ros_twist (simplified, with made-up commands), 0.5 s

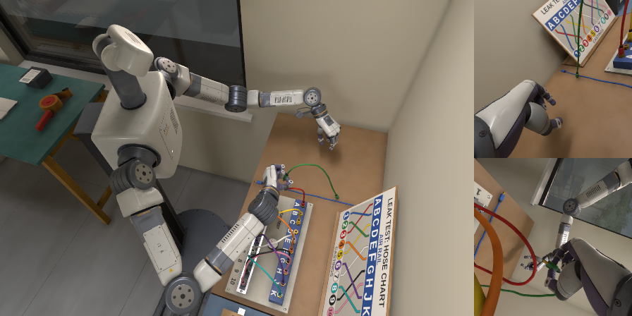R 524 -75 258, 77 50 -39, -54 84 0, 2, tips 19 34 106, 18 57 108, 7 46 62, -10 43 56, -22 42 50. L 705 165 116, 3 -16 -99, -68 72 -13, 17, tips 15 -24 124, 16 -69 126, 7 -44 74, -10 -40 66, -21 -39 59. Base. Camera 444 -677 1203, -9 58 -81, 100 4 -8

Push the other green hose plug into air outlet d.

right_twist: {linear: {x: 0.000, y: 0.000, z: 0.000}, angular: {x: 0.00, y: 0.00, z: 0.00}}
right_gripper: {position: 0.000}
right_thumb: {thumb_x: 0.000, thumb_y: 0.000, thumb_z: 0.000}
right_index: {index_x: 0.000, index_y: 0.000, index_z: 0.000}
right_middle: {middle_x: 0.000, middle_y: 0.000, middle_z: 0.000}
right_ring: {ring_x: 0.000, ring_y: 0.000, ring_z: 0.000}
right_little: {little_x: 0.000, little_y: 0.000, little_z: 0.000}
left_twist: {linear: {x: 0.000, y: 0.000, z: 0.000}, angular: {x: 0.00, y: 0.00, z: 0.00}}
left_gripper: {position: 0.017}
left_thumb: {thumb_x: 0.000, thumb_y: 0.000, thumb_z: 0.000}
left_index: {index_x: 0.000, index_y: 0.000, index_z: 0.000}
left_middle: {middle_x: 0.000, middle_y: 0.000, middle_z: 0.000}
left_ring: {ring_x: 0.000, ring_y: 0.000, ring_z: 0.000}
left_little: {little_x: 0.000, little_y: 0.000, little_z: 0.000}
cmd_vel: {linear: {x: 0.000, y: 0.000}, angular: {z: 0.000}}
